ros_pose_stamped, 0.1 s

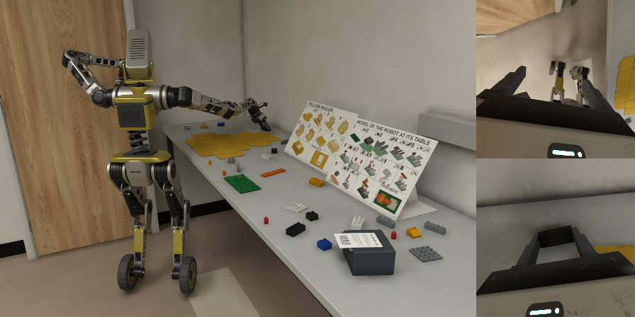R 603 -596 24, 36 -44 -82, -78 -63 0, 62. L 341 216 267, 0 0 -100, 0 -100 0, 110. Base. Camera -1896 -784 644, 94 14 -32, 14 -99 -4
right_pose: {position: {x: 0.6028, y: -0.5955, z: 0.0236}, orientation: {x: 0.860, y: -0.412, z: 0.271, w: 0.129}}
right_gripper: {position: 0.0622}
left_pose: {position: {x: 0.3410, y: 0.2159, z: 0.2668}, orientation: {x: 1.000, y: 0.000, z: 0.000, w: 0.000}}
left_gripper: {position: 0.1100}
base: {forward: 0.0000, left: 0.0000, turn_left: 0.000}

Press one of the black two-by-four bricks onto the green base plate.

right_pose: {position: {x: 0.5962, y: -0.5825, z: 0.0449}, orientation: {x: 0.872, y: -0.387, z: 0.276, w: 0.120}}
right_gripper: {position: 0.0524}
left_pose: {position: {x: 0.3409, y: 0.2158, z: 0.2669}, orientation: {x: 1.000, y: 0.000, z: 0.000, w: 0.000}}
